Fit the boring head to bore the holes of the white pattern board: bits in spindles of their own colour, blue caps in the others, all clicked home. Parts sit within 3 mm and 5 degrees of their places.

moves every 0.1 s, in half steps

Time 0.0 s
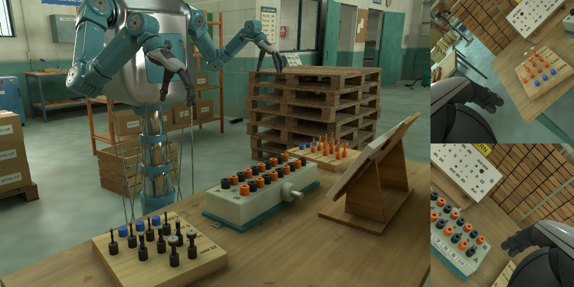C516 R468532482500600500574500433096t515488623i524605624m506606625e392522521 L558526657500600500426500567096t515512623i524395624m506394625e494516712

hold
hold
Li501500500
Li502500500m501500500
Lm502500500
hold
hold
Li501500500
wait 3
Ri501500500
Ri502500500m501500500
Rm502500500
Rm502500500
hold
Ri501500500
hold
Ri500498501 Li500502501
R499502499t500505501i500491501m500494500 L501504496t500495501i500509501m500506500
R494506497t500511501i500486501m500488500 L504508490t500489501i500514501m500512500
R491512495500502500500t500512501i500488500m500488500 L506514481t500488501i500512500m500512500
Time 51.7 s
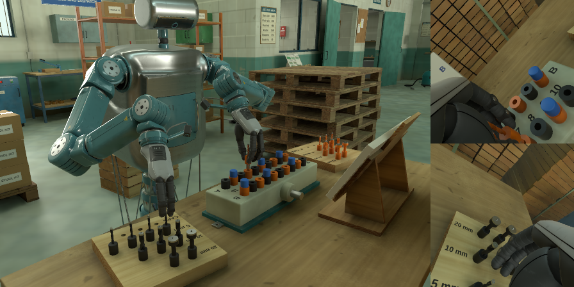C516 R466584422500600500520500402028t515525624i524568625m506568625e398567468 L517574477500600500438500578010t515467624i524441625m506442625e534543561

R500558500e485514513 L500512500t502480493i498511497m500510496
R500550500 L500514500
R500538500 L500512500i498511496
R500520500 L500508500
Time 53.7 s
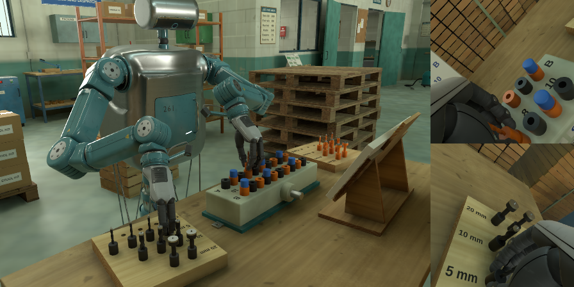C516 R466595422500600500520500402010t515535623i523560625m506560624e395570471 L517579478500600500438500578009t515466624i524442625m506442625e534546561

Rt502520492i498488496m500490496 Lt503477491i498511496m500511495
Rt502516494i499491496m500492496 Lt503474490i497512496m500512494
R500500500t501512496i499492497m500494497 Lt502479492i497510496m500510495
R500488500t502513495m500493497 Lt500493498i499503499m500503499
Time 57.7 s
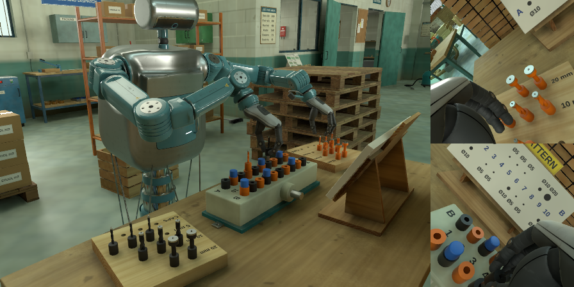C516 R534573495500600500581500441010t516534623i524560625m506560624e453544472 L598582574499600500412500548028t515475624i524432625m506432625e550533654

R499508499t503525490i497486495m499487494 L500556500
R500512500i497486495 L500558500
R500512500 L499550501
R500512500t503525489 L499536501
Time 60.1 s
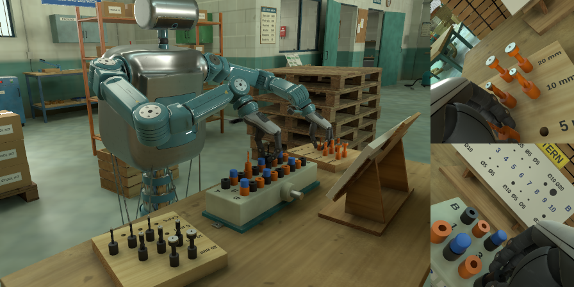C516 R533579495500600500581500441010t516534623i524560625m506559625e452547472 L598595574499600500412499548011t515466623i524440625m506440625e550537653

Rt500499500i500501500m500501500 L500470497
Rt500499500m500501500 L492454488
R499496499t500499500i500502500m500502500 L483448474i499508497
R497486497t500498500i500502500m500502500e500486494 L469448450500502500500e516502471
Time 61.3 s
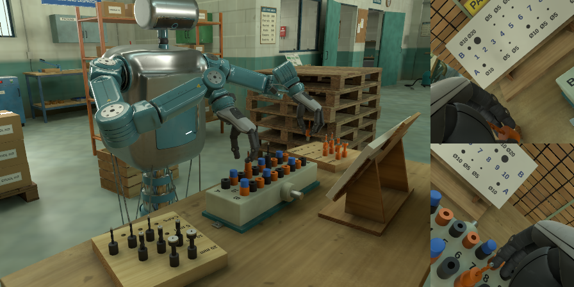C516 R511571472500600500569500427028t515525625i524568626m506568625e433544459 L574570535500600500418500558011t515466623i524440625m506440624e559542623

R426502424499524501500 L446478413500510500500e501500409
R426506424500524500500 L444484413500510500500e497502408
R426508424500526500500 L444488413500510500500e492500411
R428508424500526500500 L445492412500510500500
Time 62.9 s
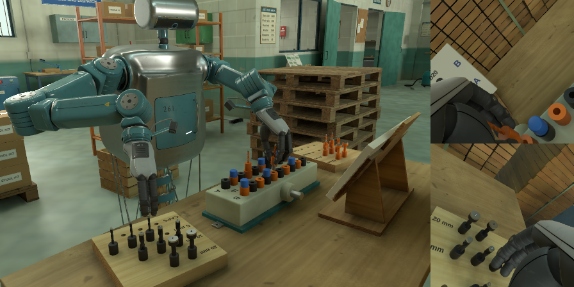C516 R457580416500600500519500402028t515525625i524568626m506568625e381535456 L534573472500600500433500574011t515466623i524440625m506440624e536540561

R496504496500500500500 L499502499
hold
hold
hold
L500500500
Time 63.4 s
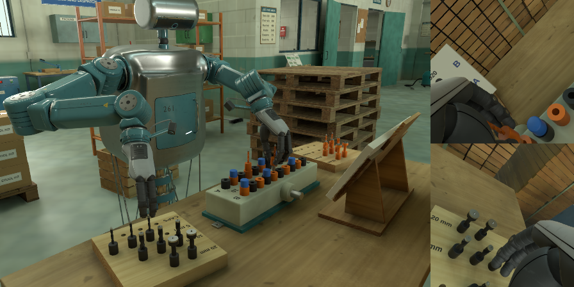C516 R457580416500600500520500402028t515525625i524568626m506568625e380535456 L534573472500600500433500574011t515466623i524440625m506440624e536540561

R501512501 L500502500t503477491i498512495m499511495
R501532501 L500504500t504475490i497513495m499512495
R501550501 L500506500t504474489i497514495m499513494
R500560500 L500510500
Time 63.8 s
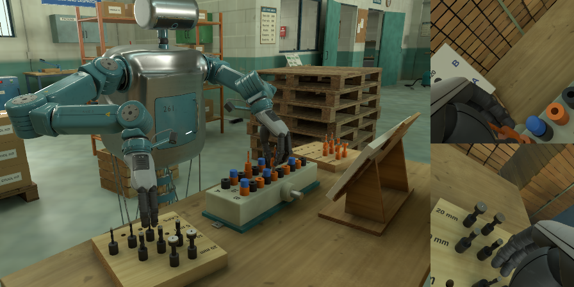C516 R458587417500600500520500402028t515525625i524568626m506568625e380537457 L534574472500600500433500574010t516465623i523440625m506441625e536540561

R500556500 L500514500
R500544500 L500514500
R500528500 L500510500
R500512500
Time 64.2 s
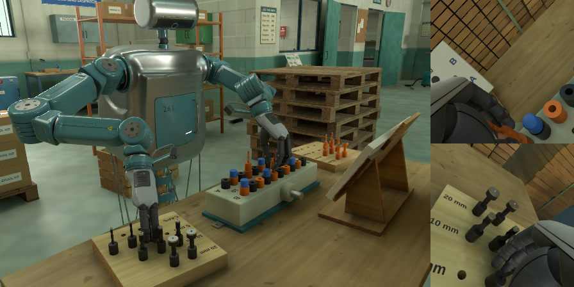C516 R457596417500600500520500402028t515525625i524568626m506568625e381540458 L534576472500600500433500574009t516465623i523440625m505441624e536541561

hold
hold
Rt500504500i500496500m500497500 L500516500
R499500499t500507500i500494500m500495500 L500526500
R500500497i500494500m500495500 L500530500
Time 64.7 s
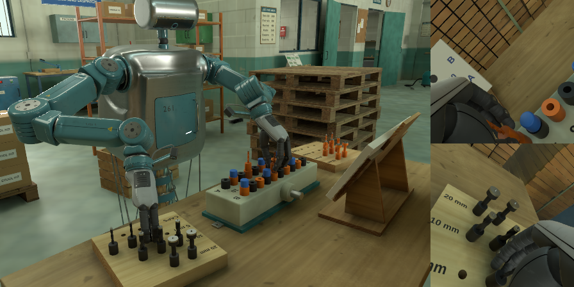C516 R457595417500600500520500402022t515529625i524565626m506565625e381541458 L534578472500600499433500574009t516465623i523441625m505441624e535542561

Rt500504500i500495500m500495500 L501530501
Rt501507498i499496499m500497499 L501530501
Rt500501500i499499500m500498500
Rt500504499i499498499m500499499 L500514500
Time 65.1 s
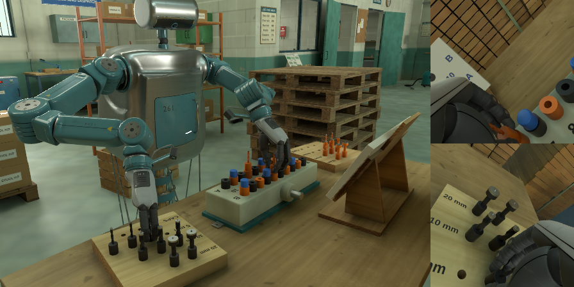C516 R457595416500600500520500402014t515533624i524561626m506562625e381541458 L534579472500600499433501574009t516466623i523441625m505441624e535543561

Rt500507498i499495499m500497499 L501506499
Rt500508498 L501500499
Rt501507498i500496499 L500496500
Rt501505498i500497499
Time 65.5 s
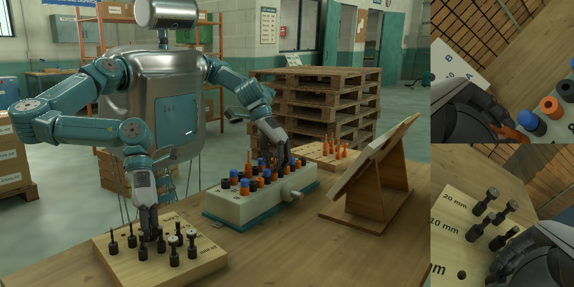C516 R457595416500600500520500402012t515533624i524560626m506561625e381541458 L534579472500600500433500574010t516466623i523441625m505441624e535543561

Rt501504499i500498499m500499500
Rt501503500i500499500
Rt501504499
R500498500t501506498i499498499m500498499 Lt502479492i499510496m500509496
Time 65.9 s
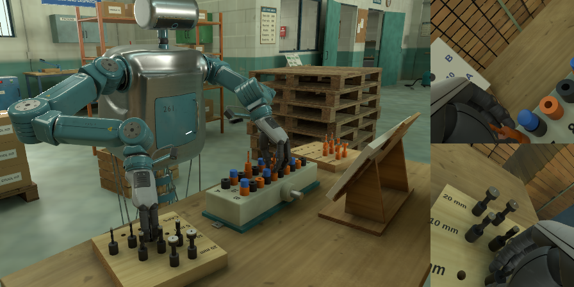C516 R457595416500600500520500402013t515533625i524560626m506561625e381541458 L534579472500600500433500574010t516466624i523441625m505441624e535543561

R500488500t501512496i499495498m500495498 Lt501493498i500503499m500503499
R501474501t502517494i498491497m500492496 Lt500501500i500499500m500499500
R506464505t502517494 Lt500501500i499499500m500499500
R516460512500498500500 L500496500t500501500i499498500m500498500
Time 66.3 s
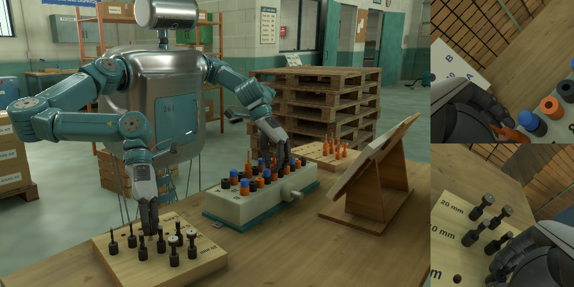C516 R458592416500600500520500402011t515534624i524560625m507561625e381539457 L534579472500600500433500574013t516468624i524439625m505440625e535543561

R534456525500494500500 L501480501t500502500i500498500m500498500
R548450536500492500500e538500488 L504460504t500505500i500494500m500494500
R556448543500490500500e545498487 L512440516t500506500i500494500m500494500
R560448544500488500500e552500488 L523428534500498500500m501495500
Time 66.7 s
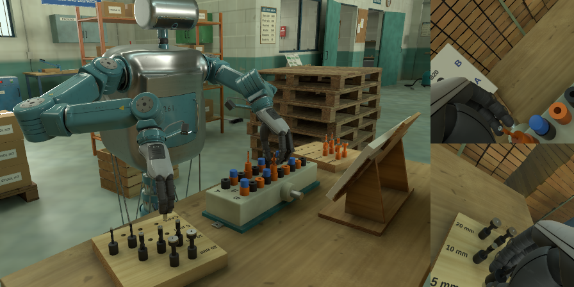C516 R465582422500600500524500403011t515535624i524560625m507561625e387539455 L534573473500600500433500574021t515471624i523435625m505436625e537540561

R563448547500488500500e557502487 L538434556500496500500
R563448547500486500500 L550450576501494501500i501499500e554484554
R562452548501484501500 L556470587501494501500
R563452547500484500500 L561482591501494499500
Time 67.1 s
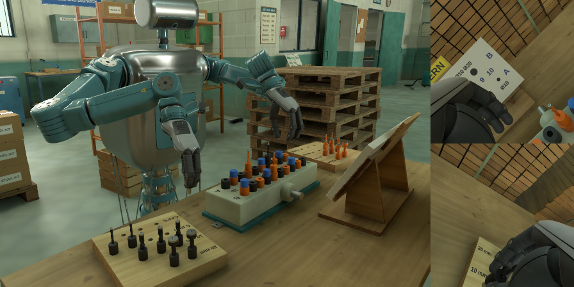C516 R480570433500600500535500406011t515535624i524560625m507561625e400539453 L545560488500600499430500572028t515475624i524432625m506432625e548536572

R565454548500482500500 L562494592503492500500
R566456549500482500500 L562502592501490501500
R568460551500480500500 L561506591501490501500
R568462551500480500500 L560508592500490500500e528506591
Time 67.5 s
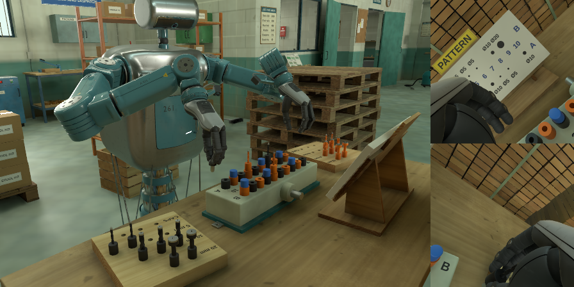C516 R492562442500600500545500411011t515535624i524560625m507561625e415538453 L556559505500600500426500568028t515475624i524432625m506432625e556540590

R568464551500480500500 L560510592500490500500e524502592
R569468552500480500500 L561512591500490500500e517502594
R570474553500480500500 L561516591501490501500
R573476553501480499500 L561514591501490501500
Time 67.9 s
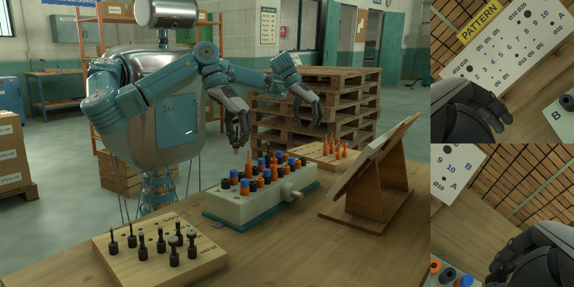C516 R509554455499600500560500420011t515535624i524560625m507561625e430535455 L571562527500600499421500561028t515475624i524432625m506432625e560540611

R572480555500480497500 L561516591503490500500
R572484555499480499500e563482525 L561516591501490499500
R572494555500482500500e564482528 L561520591500490500500
R572506555500484500500e560490533 L561522591500490500500
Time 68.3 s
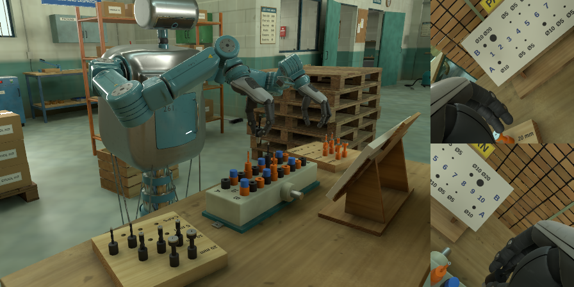C516 R522551465500600500569500428011t515535624i524560625m507561625e444531461 L582565544500600500417500556028t515475624i524432625m506432625e559539630

R568524551501486499500 L559526589500492500500
R559538543500490497500 L559526589500492500500
R544560535499494499500 L558532588500492500500
R532572524500494500500 L556534584500492500500
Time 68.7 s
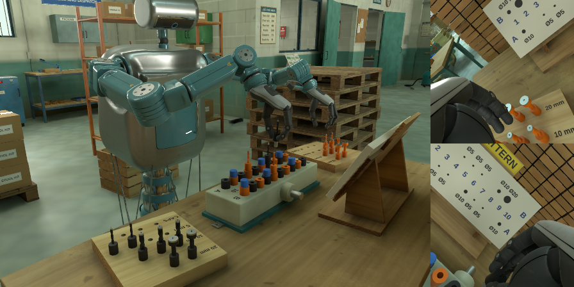C516 R537559476500600500576500435011t515535624i524560625m507561625e453534468 L596571565500600500414500551028t515475624i524432625m506432625e554535647

R519570515 L550534576
R509558508 L543532563500496500500
R504542504 L529530543
R501528501 L515526525
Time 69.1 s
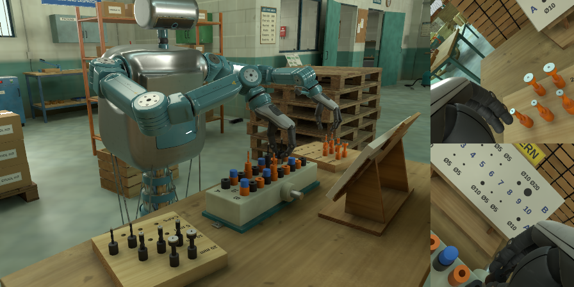C516 R540571478500600500577500436011t515535624i524560625m507561625e453540470 L605578579499600500412500548028t515475624i524432625m506432625e550531655

R499516499 L506514511
hold
L500500500
hold
Rt502519493i498489496m499491496 L500504500
